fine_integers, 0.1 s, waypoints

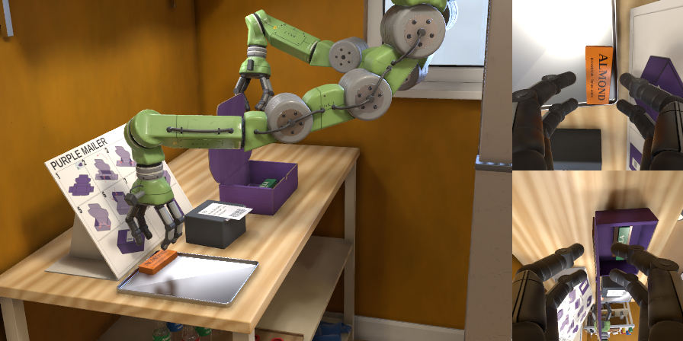R 606 -191 238, -1 34 -94, -100 1 2, 30, tips 18 -23 146, 18 23 146, -18 23 146, -18 -22 146. L 601 449 70, 0 0 -100, 100 -9 0, 50, tips 19 33 146, 18 -33 146, -18 -33 146, -18 33 146. Base. Camera -104 1612 656, 35 -89 -31, -93 -35 -4
60632,-19120,23769,-20209,20530,3759,3015,1840,-2290,14650,1842,2326,14644,-1842,2255,14631,-1842,-2228,14649,60114,44856,6991,-23147,-21191,25,4957,1864,3268,14649,1842,-3289,14647,-1842,-3262,14638,-1842,3285,14634,0,0,0

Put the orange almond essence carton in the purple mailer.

60701,-19159,23717,-20255,20433,3674,3021,1840,-2227,14673,1842,2382,14672,-1842,2246,14636,-1842,-2189,14659,60265,44917,6927,-23069,-21274,-12,4874,1864,3249,14647,1842,-3293,14642,-1842,-3265,14632,-1842,3240,14629,6,33,0
